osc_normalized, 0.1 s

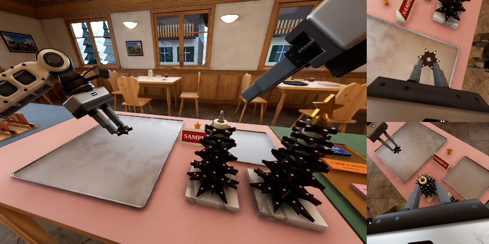R 371 -63 1082, 38 52 -77, 81 -59 1, 38. L 414 297 943, 6 -53 -84, -99 -11 -1, 28. Base. Camera 129 19 1131, 87 19 -45, 21 -98 0

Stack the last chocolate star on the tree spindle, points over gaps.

[0.096, -0.068, 0.046, 0.000, 0.000, 0.000, 0.31, -0.017, -0.118, 0.082, -0.002, 0.004, 0.098, 0.68, 0.000, 0.000, 0.000]
